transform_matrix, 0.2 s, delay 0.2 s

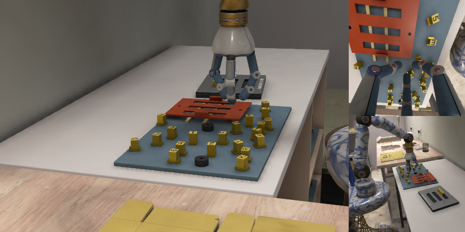R 426 81 77, 1 -1 -100, -91 41 -1, 26, tips 0 -21 147, 18 11 147, -18 11 147. Base. Camera 165 1185 395, 32 -90 -31, -94 -33 -3
matrix: -0.410 -0.912 0.007 0.426 -0.912 0.410 -0.011 0.081 0.007 -0.011 -1.000 0.077; gripper: 0.026; thumb: 0.000 -0.021 0.147; index: 0.018 0.011 0.147; middle: -0.018 0.011 0.147
base: 0.000 0.000 0.000

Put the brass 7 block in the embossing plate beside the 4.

matrix: 0.056 -0.998 0.000 0.407 -0.998 -0.056 0.000 0.131 0.000 0.000 -1.000 0.069; index: 0.018 0.010 0.147
